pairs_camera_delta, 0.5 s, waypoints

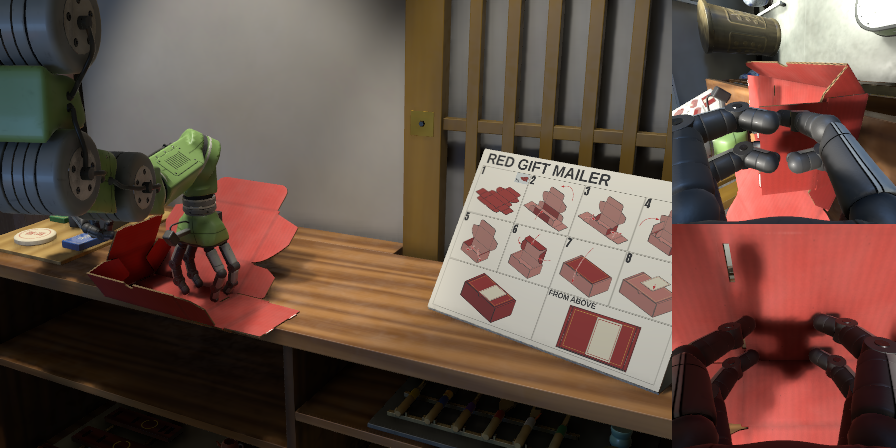R -241 118 1454, 2 95 33, -86 -15 49, 51, tips 18 -33 147, 18 34 147, -18 33 146, -18 -34 147. L -410 18 1430, 59 74 -33, -51 66 55, 0, tips 0 -1 146, 18 -11 108, -18 -11 108, -18 11 108. Base. Camera 572, -2 -95 -31

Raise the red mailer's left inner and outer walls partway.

R: position x=-2 y=+16 z=+1 rotation rx=-0.3 ry=+0.1 rz=-0.4 grip=-3 thumb thumb_x=+0 thumb_y=+2 thumb_z=+0 index index_x=+0 index_y=-1 index_z=+2 middle middle_x=+0 middle_y=+0 middle_z=+0 ring ring_x=+0 ring_y=+5 ring_z=+0 | L: position x=-83 y=+10 z=+59 rotation rx=+8.3 ry=-10.0 rz=-8.4 thumb thumb_x=+0 thumb_y=+2 thumb_z=+1 index index_x=+0 index_y=+0 index_z=+0 middle middle_x=+0 middle_y=-1 middle_z=+0 ring ring_x=+0 ring_y=+0 ring_z=+0 | base forward=+0 left=+0 turn_left=+0.0
